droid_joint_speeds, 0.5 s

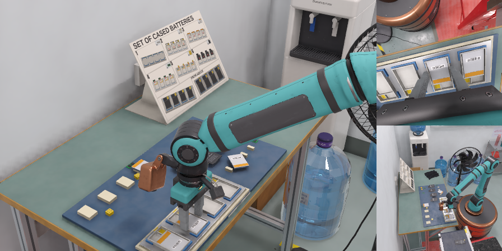R joints -21 -6 127 0 59 22, 506 168 48, 0 0 -100, 3 100 0, 51. Camera 34 904 863, 47 -71 -53, -84 -55 0

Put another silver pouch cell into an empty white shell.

[0.03, 0.01, -0.05, 0.00, 0.04, -0.03, 0.51]
